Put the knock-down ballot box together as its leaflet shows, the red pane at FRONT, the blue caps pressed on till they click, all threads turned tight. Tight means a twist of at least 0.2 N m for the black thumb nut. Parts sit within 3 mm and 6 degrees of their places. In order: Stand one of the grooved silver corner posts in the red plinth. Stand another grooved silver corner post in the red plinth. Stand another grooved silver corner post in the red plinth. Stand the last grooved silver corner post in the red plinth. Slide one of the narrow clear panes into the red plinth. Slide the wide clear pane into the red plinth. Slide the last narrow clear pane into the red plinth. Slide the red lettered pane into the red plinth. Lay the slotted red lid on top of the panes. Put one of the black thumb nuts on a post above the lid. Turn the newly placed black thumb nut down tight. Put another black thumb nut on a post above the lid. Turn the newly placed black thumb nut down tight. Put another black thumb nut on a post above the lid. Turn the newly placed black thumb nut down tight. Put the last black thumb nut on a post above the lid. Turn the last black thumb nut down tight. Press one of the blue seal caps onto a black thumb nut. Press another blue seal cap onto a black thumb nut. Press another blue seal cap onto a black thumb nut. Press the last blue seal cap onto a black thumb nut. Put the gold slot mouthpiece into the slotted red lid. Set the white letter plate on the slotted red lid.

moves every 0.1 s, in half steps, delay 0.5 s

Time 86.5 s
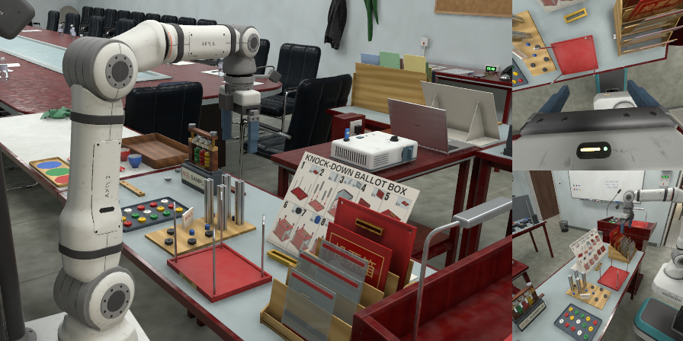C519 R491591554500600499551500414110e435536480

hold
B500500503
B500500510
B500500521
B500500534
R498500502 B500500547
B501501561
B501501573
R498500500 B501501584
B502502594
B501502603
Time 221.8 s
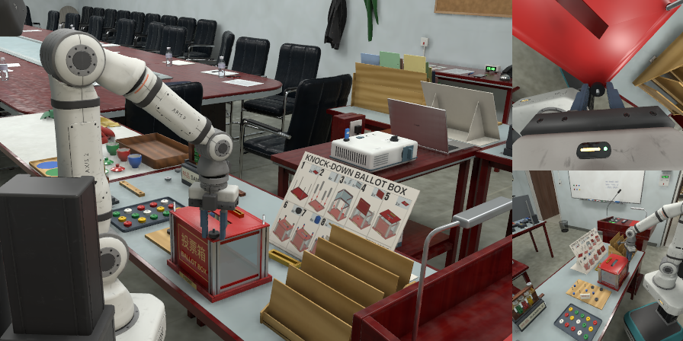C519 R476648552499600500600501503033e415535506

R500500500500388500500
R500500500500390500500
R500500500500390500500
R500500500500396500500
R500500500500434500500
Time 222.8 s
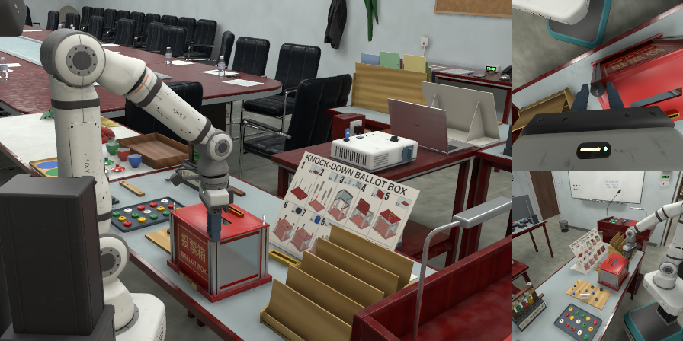C519 R476648552499600499460500592033e415535506

R500500500
R500500500
hold
R500500500500506500500
R500500500500546500500
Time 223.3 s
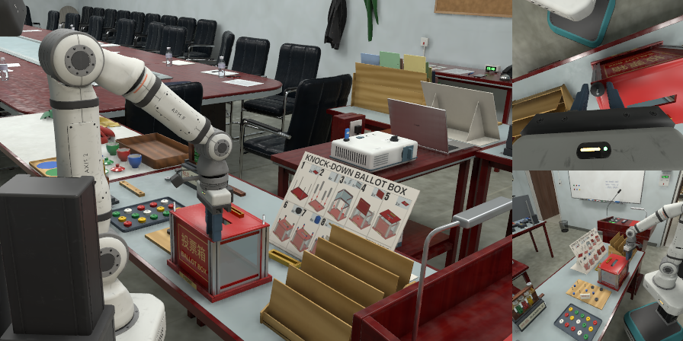C519 R476648552499600500459500591032e415535506

R500500500498588500500
R500500500498608500500
R500500500500612500500
R500500500500612500500
R500500500500612500500
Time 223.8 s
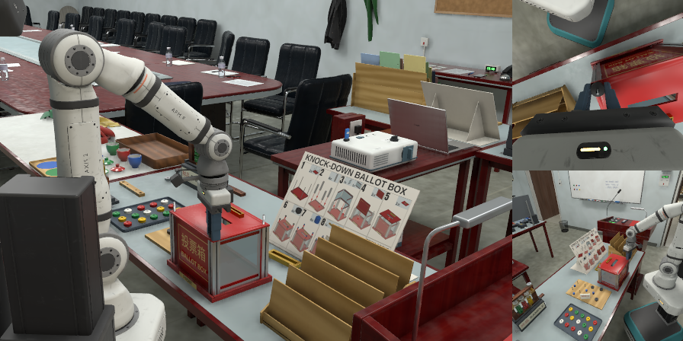C519 R476648552499600500472500596024e415535506

R500500500500612502500
R500500500500612502500
R500500500500612500500
R500500500500612500500
R500500500500612502500
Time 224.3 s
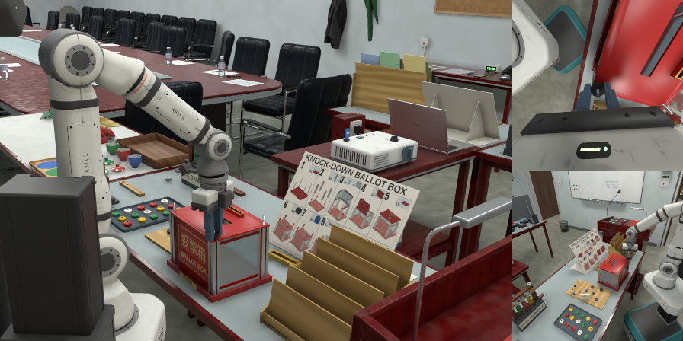C519 R476648552500600500568500573024e415535506

R500500500500612502500
R500502500500612500500
R500502500500612500500
R498502500500612502500
R498502500500612502500
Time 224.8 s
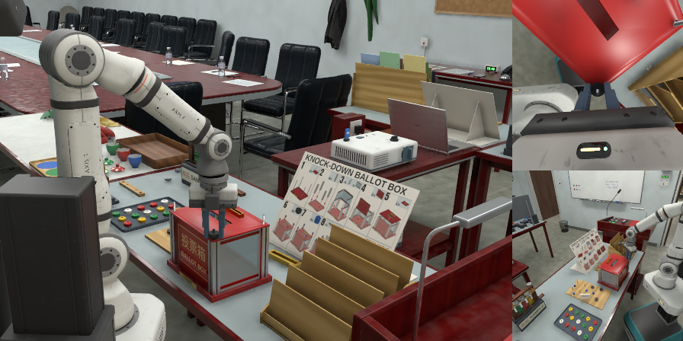C519 R476648552500600500597500478024e415535506

R498502500500612500500
R498502500500612500500
R498502500500612500500
R498502500502612500500
R498502500502612500500
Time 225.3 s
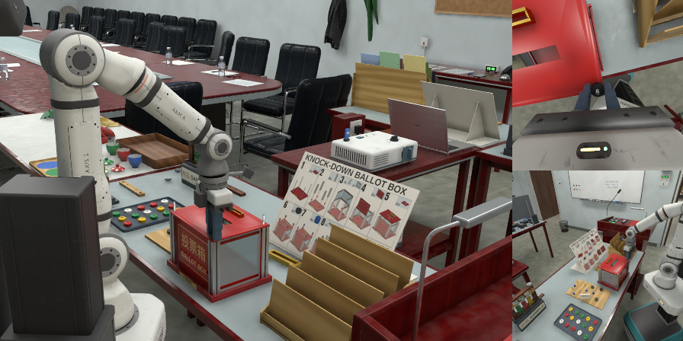C519 R476648552500600499529500404024e415535506

R498502500500612500500
R498502502500612500500
R498502502500612500500
R500502502500612500500
R500502502500612500500
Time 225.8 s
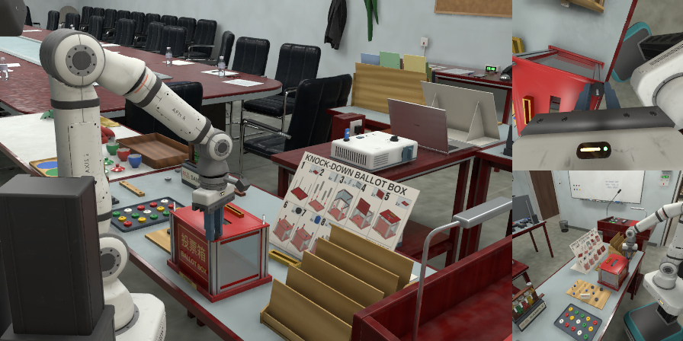C519 R476648551500600499432499427024e415535506

R500502502502612500500
R500502502500604500500
R500502502500564500500
R500502502500524500500
hold
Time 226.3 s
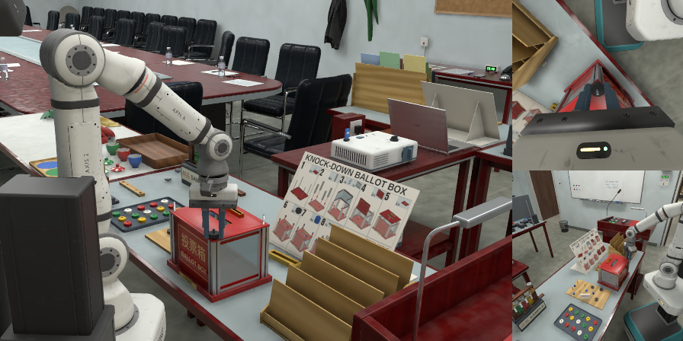C519 R476648551499600499403499522024e415535506

hold
R500500500500500500500
hold
hold
hold
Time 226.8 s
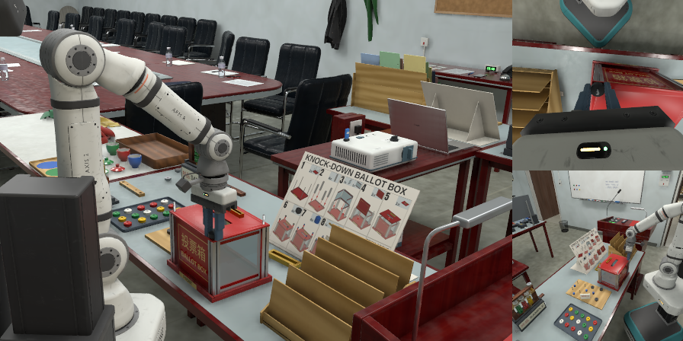C519 R476648551499600499426500567024e415535506

R500500500500500500510
R500500500500500500509
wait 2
R500500500500496500500
R500500502500460500500
R500500502500416500500
R500502500500394500500
R500502500500390500500
R500500500500388500500
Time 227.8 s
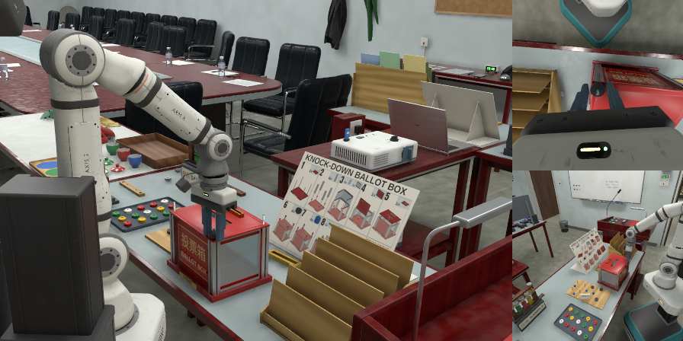C519 R476648551499600499425500567033e415535506

R500498500500388500500
R500500500500388500500
R500500500500388500500
R500500500500388502500
R500500498500390502500
